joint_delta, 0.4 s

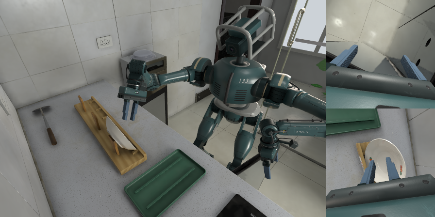R joints 87 32 -45 74 61 -97 -49, 639 -240 589, 55 14 -82, 82 -25 51, 28. L joints 97 66 -105 134 77 -99 -26, 330 308 341, 4 33 -94, 100 -6 2, 110. Torso joints 194. Base. Camera 1029 242 1057, -64 -50 -58, -59 81 -3

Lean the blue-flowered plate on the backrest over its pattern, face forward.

R450546490681553451416500 B500500500
